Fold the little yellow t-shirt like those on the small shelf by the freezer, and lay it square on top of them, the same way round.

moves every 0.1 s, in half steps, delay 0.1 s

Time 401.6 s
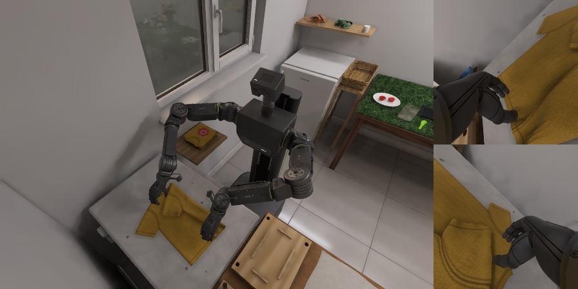C547 R425737380501600501438501422038t513514605i517565605m503564605r489565602l477566591e444675471 L485739340501600501562498578036t512485604i518436605m504436605r489436602l477434591e572671358

R506514562504500498500e488500550 L502506517502500499500
R505514556e491498543 L501506515502500499500
R504512546e495498532 L502506512502500499500
R504506529
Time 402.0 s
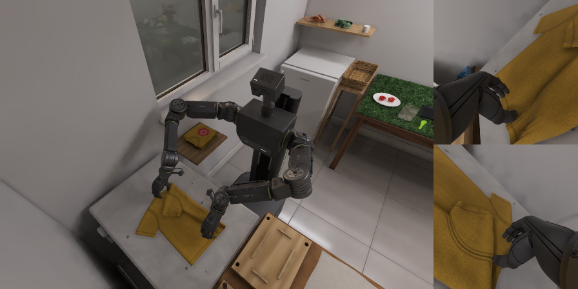C547 R426739390501600502438503422038t513514605i517565605m503564605r489565602l477566591e442674480 L485740343502600502562497578036t512485604i518436605m504436605r489436602l477434591e572671358

hold
R504500507
hold
hold
hold
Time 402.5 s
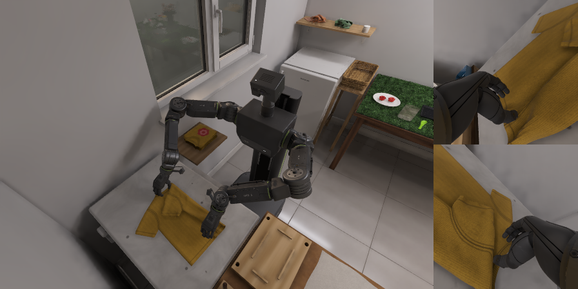C547 R426740393502600503438503422038t513514605i517565605m503564605r489565602l477566591e442674483 L485740344502600503562497578036t512485604i518436605m504436605r489436602l477434591e571671359

R504500500t500499500i500502500m500502500r500502500l500502500 L489498513
R504502498 L472500524
R504502495i500501500r500501500 L453502539e448504521
R506504494t500499500 L439504546e434506529
R508504494 L432504552
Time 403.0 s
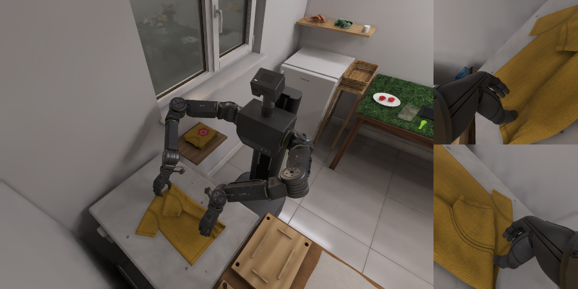C547 R426741392502600503438503422040t512513605i517566605m503566605r489567602l477568591e442674483 L481741346502600503562497578036t512485604i518436605m504436605r489436602l477434591e568672360

R508504494 L432504555
R506502494498500501500 L438504549
R506502494 L447504542
R505508497 L466508529
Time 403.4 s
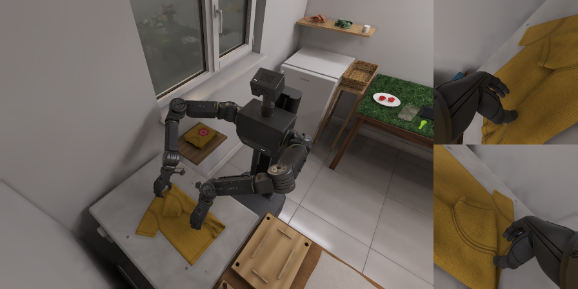C547 R427741391502600503438503422041t512513605i517566605m503566605r489567602l477568591e442674481 L470741354502600503562496578036t512485604i518436605m504436605r489436602l477434591e557673365

R506514499 L483512516
R504520500 L497520506
R504522500 L501524502
R503524501 L503526501
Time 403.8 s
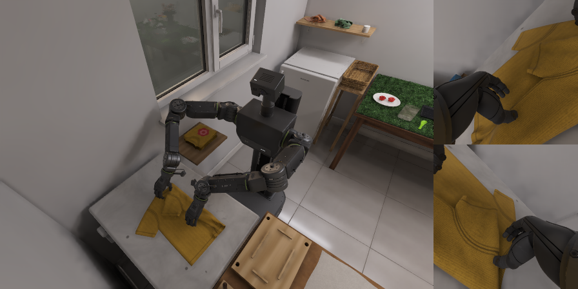C547 R427743391502600502438503422041t512513605i517566605m503566605r489567602l477568591e442675481 L466743358502600503562496578036t512485604i518436605m504436605r489436602l477434591e552675368

R503522501 L503522501
L503514501
R503506501
R504502503 L505502502e500516496
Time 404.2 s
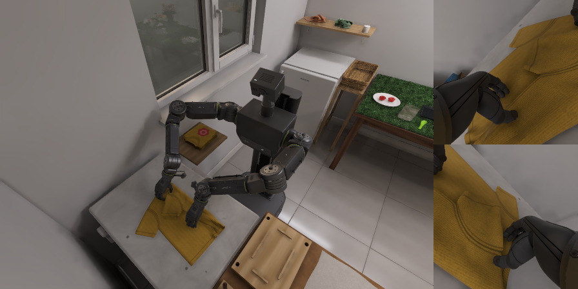C547 R427747391502600502438503422041t512513605i517566605m503566605r489567602l477568591e442677480 L466747358502600503562497578036t512485604i518436605m504436605r489436602l477434591e552678368

R505502504t500498500i500502500m500502500r500502500l500502500 L506502503t500502500i500498500m500497500r500498500l500498500e503516494
R506502506t500497500 Lt500503500i500497500e503516494
Rt500496500i500502500m500503500r500503500l500502500 L507502505t500504500i500496500m499496500r500497500l500497500
R506502506t500494500i500503500m500504500r500503500l500503500 L506502506498500501500t500505500i500496500m499496500r500497500l500497500
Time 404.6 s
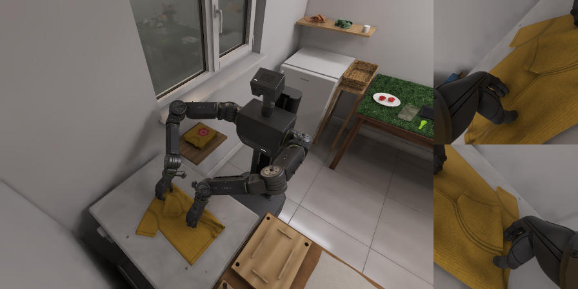C547 R428747391501600502438502422043t512512604i517567605m503568605r489568602l477570591e442677480 L466747358502600503562497578038t512486604i518435605m504435605r489435602l477433592e552679367

R506502506i500502500r500502500l500502500 L506502506t501506500i500496500m499495500
R506500508t501492500i500504500m500506500r500503500l500503500 L507502505t501507500i500495500m500495500r500497500l500497500
R506500508i500502500r500502500 Lt501506501m500495501
R506502508t501491500i500504501m501507500r500504500l500504500 L506500503t500507501i500494501m500494501r500497500l500497500
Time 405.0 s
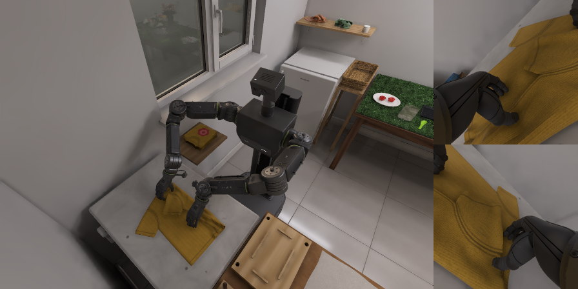C547 R428747392501600502438502422049t512508604i517570605m503571605r489571602l476573591e441677481 L467747359502600502562498578047t513490604i518431605m503431605r489432602l477430592e553679366

R506502506498500501500i500503500 L506500503t500506500i500494500m500494501r500497500l500497500
R506502506t500492499i500505500m500508500r500505500l501503499 L507502505t500507500i500494500m500494501r500496500
R505502504t500492499i500506500m500508500r500505500l501503499 Lt500507499i500494499m500493500r500496500l501498500
R507500505i500507500m500508500l500503499 L506502503
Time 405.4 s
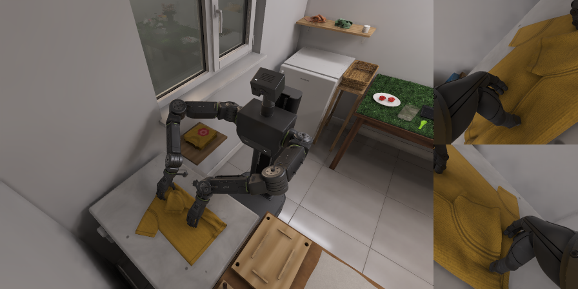C547 R429747393501600501438502422062t513501605i518574605m504577605r489575602l477577591e441677482 L467747360502600502562498578058t513496605i518425605m503426605r489428602l476426592e553679366

R507500505t499493499i500507499m500507499r500504500l499505498 L506502503t500506499i500495499m500492499r500496500l500497499
R506500506i500506499m500506499 L507502505i500499500l500497499
R506500506t499495499i500506499m500506500r500504500l500504498 Lt500505500m500493500r500496500l500496499
R506500506 L506502506t500503500
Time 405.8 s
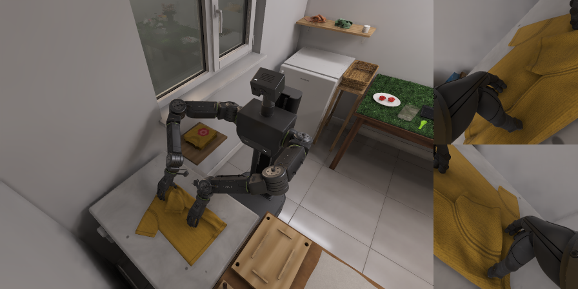C547 R430747393501600501437502422077t513494604i518582605m504584604r489580602l477580590e441677483 L468747361502600502562498578069t513502604i518420605m503421605r489423602l477423591e554679366

R506500506t500496499i500505499m499505500r500504500l500504498 L506502506t500503500i500500501m500494501r500497500l500496498
R506500506i500501500 L506502506i500499501m500495500
R507500505r500503500l499504498 L507502505500500500500t500503500i500498501m500494500r500497500l499496498
R507500505t500498500i500499501m500503501r500503500l499504498 Lt500501500i500498500
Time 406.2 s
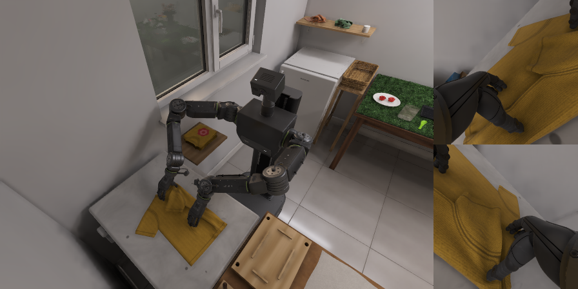C547 R430747394501600501437501422081t513490603i518588604m503589604r489585602l477582589e441677484 L468747361501600501562498578075t513506604i518419605m503417605r489420602l478421590e554678366

Rt500499500m500501501 L506502503t500502500i500497500m501495500r501496500l499495498
R505500504t500499499i500501500m500502501r500503500l500504498
Rt500500499 L504502503i500498500r500498500
Rt500501499m500500501 Lt500498501m500498500r500501500l500499500
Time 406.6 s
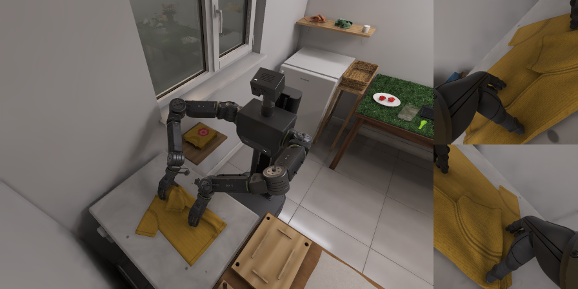C547 R431747395501600501437501422081t513488603i518588605m503592605r489588602l476586587e441677484 L469747362501600501562498578080t512508604i518415606m504413605r490416602l477418589e554678366

Rt500501501i500501500m500499500 Lt500490502i500503501m499503500r500504500l500502501
Rm500498500 L503502501t500482503i500508502m500506501
Rm500497500 Lt501473502i500513502m500509501
Lt501476501i500512502
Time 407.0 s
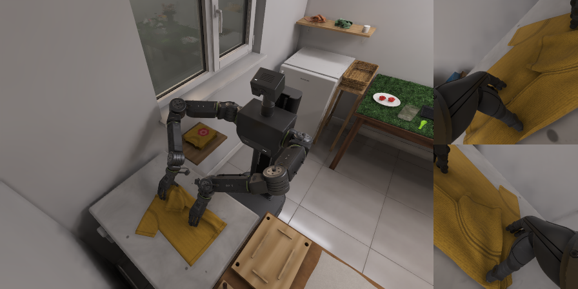C547 R431747395501600501437501422081t513489603i518588605m503592605r489589602l476588586e441677485 L469747362501600501562498578073t512501606i518417606m503414605r490419602l477418589e554678366

Rt500501500m500497500 Lt501485500
Rm500497500 Lt501496499i500502500r500502500l500502501
Rm500497500 Lt500505499i500498499m500498500
Rm500497501 Lt500509499i500496499
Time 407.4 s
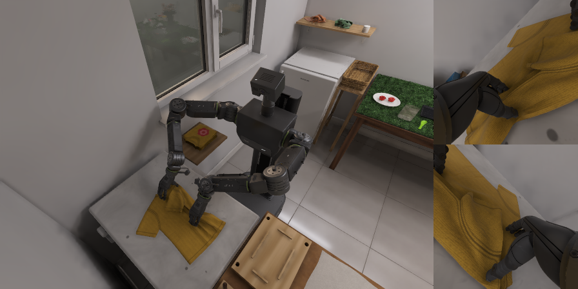C547 R431747395501600501437501422081t513490603i518588605m503590605r489589602l476588586e441677484 L469747362501600501562498578047t513483607i518426608m504421606r490420602l477419589e554678366

Lt500510499i500496499r500502500l500502501
Rt499501500 Lt500510499i500497499m500499499r500503500
Lt500508499i500498499
Ll500501501
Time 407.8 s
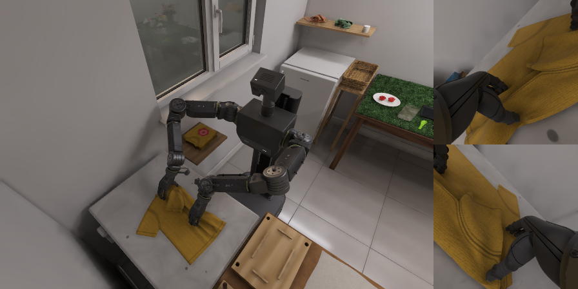C547 R431747395501600501437501422081t513490603i518588605m503590605r489589602l476588586e441677485 L469747362501600501562498578058t513492606i518423607m504420606r490422602l476422591e554678366

Rm501497501 Lr500502500
Rt500501500 Ll500501500
Rt500502500 Lt500502499
Rt500502500
Rt500502500
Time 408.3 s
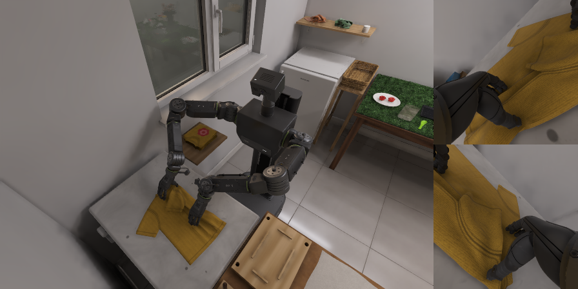C547 R431747395501600501437501422081t513492603i518588605m504589605r489589602l476588586e441677485 L469747362501600501562498578064t513497605i518422606m504420605r490425602l477423591e554678366

Rt500503501 Li500500499m500501500r500501500l500501501
Rm500497500 Lr500502500l500502501
Lt500499500m500502500
Li500501500r500502500l500502500
Rt500501500 Li500502500
Rm499499501 Lt500499500l500501500
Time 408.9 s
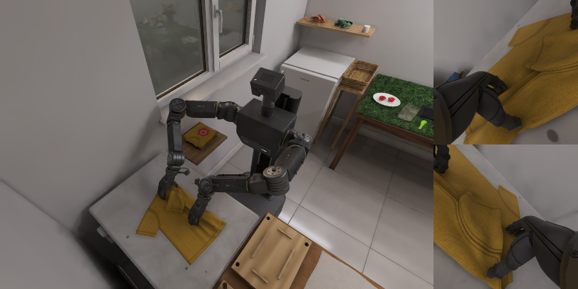C547 R431747395501600501437501422081t513494604i518588605m504588605r489589602l476588586e441677485 L469747362501600501562498578064t513498604i518422605m504421605r490427602l477426592e554678366

Lm500502500r500501500
Lt500498500
Li500501500r500501500l500501500
Rm500499500 Li500502500
Rt501500500 Lm500502501r500501500
Rm499500500 Ll500501500
Rm499500500 Lt500498500r500502500
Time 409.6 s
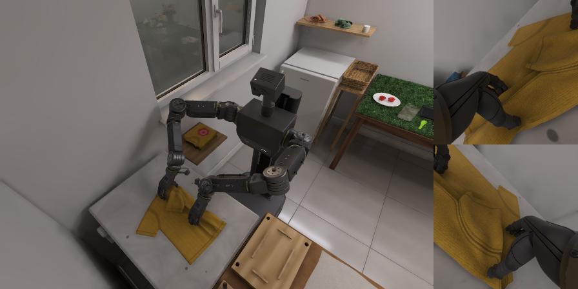C547 R431747395501600501438501422081t513494603i518588605m503588605r489589602l476588586e441677485 L469747362501600501562498578061t513497604i518424605m504422605r490429602l477428592e554678366

Rt500501500
Lm500502500
Rm500501500 Li500501500
Ll500501500
Lt500498500i500502500
hold
Lm500502500
Lr500501500
Lt500498500l500501500
Rm501500501 Li500501500r500502500
hold
Lm500502500
R502502499
Li500502501
Lt500498501
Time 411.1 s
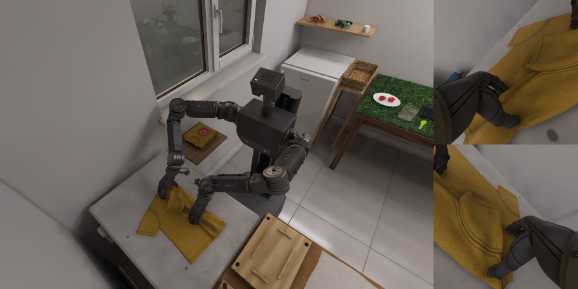C547 R431747395501600501437501422081t513494603i518588605m504589606r489589602l476588586e441677485 L469747362501600501562498578055t513494604i518426605m504426605r490432602l477431592e554678366

Rm500500499
hold
hold
hold
hold
Rm500500501
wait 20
R503492501 L503494501
R503482501 L503486501
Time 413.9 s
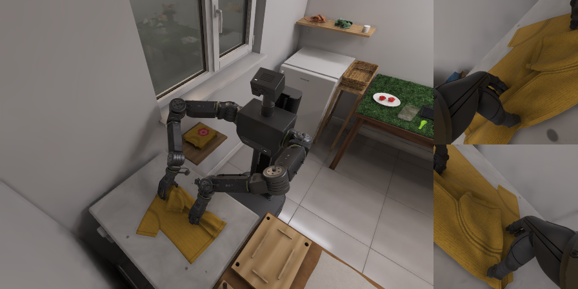C547 R431747395501600501437501422081t513494603i518588605m503589605r489589602l476588586e441677484 L469747362501600501562498578054t513494605i518427606m504426605r490432602l477431592e554678366

R503472501m499499500 L503478501
R503468501t500498501 L503474501
R503466501t499497501m500500499 L503472501
R504466498t499506501i500497501m501498500r500498500l500498501 L504472500t500497499i500501499m500501500
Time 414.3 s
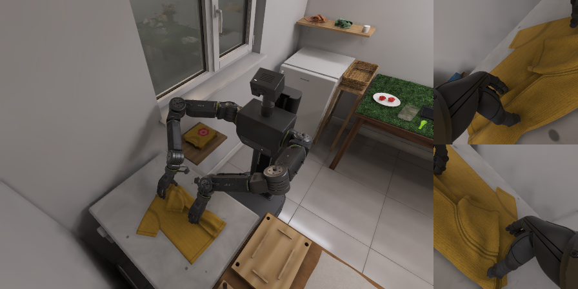C547 R431744395501600501437502422081t513493604i518588605m503589605r489589602l476588586e441676485 L469744362502600501562498578053t513493605i518428606m504427605r490432602l477431592e555677366

R502474492t500514501i500492501m501492500r500492500l500494503 L506478490t500487498i500506499m500503500
R500482484502500499500t500513500i500489500m500487500r500488500l500492504 L508482480t499498500i500503500m500505501r500505500l500505500
R500490475505500497500t500510499m500488500r500489500 L511486469t499496500i500505500m500509500e511496494
R499492469507500496500t500509499i500496498m500488500r500489500l500494503 L513484461499500503500t500497500i500505500m500510500r500505500l500505500e516494492
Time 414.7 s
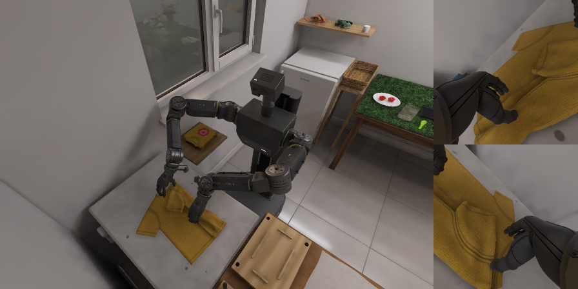C547 R431740394502600502437502422060t513505605i517577607m503579605r489579602l476581589e441674485 L469741360502600501562498578042t513486604i518432605m504430605r490435602l477433592e556675365

R500494462506500494500t500508500i500494499m500488500r500489500l500492502 L515484456t500496500i500505500m500505500l500503500e518494491
R500492457506500494500t500509500i500488500m500488500r500488500l500490501 L517482450t500497500i500505500m500504500
R501492454508500494500t500506500i500487500m500495500r500490500l500488500 L518480445t500491499i500505500
R500490453508500494500i500495500m500495500r500495500l500495500 L519480442t500499500i500501500
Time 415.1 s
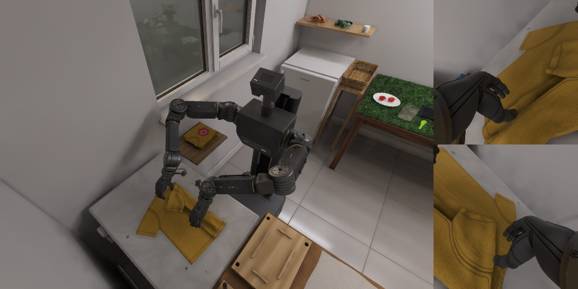C547 R430739387505600506438508422036t513516604i517565605m504564605r489564602l477568592e443674476 L471738352501600501562499578029t513481604i517439605m504439605r490438602l476437592e560674363

R499490451508500494500t500502500i500495500r500497500l500494500 L519480442t500493499i500504500m500502500
R499492451508500494500t500505499 L519480442498500501500t500503500i500499500m499500500
R499492451508500494500t500500501i500498500l500498500 L520480444
R500492453509500495500t500505499i500497499m500498499l500499500 L518480445t500504501m500499500
